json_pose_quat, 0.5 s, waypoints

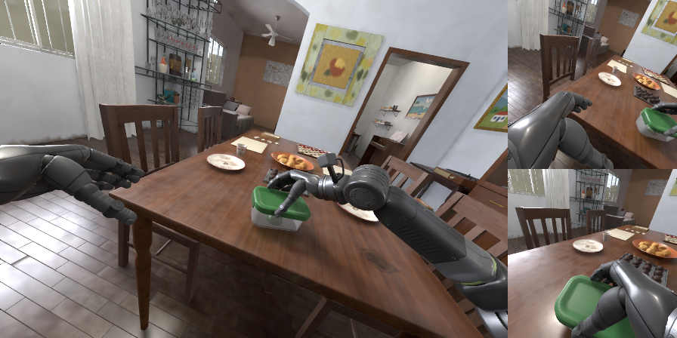R 614 -353 88, 34 44 -83, 92 -35 20, 88, tips 16 -10 124, 21 89 126, 4 96 126, -12 96 122, -29 96 107. L 599 -28 143, -3 -82 -57, -100 4 0, 96, tips 16 12 123, 21 -105 124, 4 -106 125, -13 -107 122, -28 -105 102. Camera 320 -49 329, 75 -53 -39, -47 -85 24
{"right": {"position": [0.614, -0.353, 0.088], "rotation": [0.080, -0.771, -0.566, -0.282], "gripper": 0.088, "thumb": [0.016, -0.010, 0.124], "index": [0.021, 0.089, 0.126], "middle": [0.004, 0.096, 0.126], "ring": [-0.012, 0.096, 0.122], "little": [-0.029, 0.096, 0.107]}, "left": {"position": [0.599, -0.028, 0.143], "rotation": [0.332, 0.615, -0.639, 0.322], "gripper": 0.096, "thumb": [0.016, 0.012, 0.123], "index": [0.021, -0.105, 0.124], "middle": [0.004, -0.106, 0.125], "ring": [-0.013, -0.107, 0.122], "little": [-0.028, -0.105, 0.102]}}

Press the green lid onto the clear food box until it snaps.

{"right": {"position": [0.618, -0.348, 0.081], "rotation": [0.058, -0.779, -0.572, -0.251], "gripper": 0.073, "thumb": [0.013, 0.032, 0.125], "index": [0.020, 0.072, 0.125], "middle": [0.005, 0.080, 0.124], "ring": [-0.011, 0.090, 0.123], "little": [-0.029, 0.093, 0.108]}, "left": {"position": [0.599, -0.027, 0.144], "index": [0.021, -0.106, 0.124], "middle": [0.004, -0.107, 0.125], "little": [-0.028, -0.104, 0.102]}}
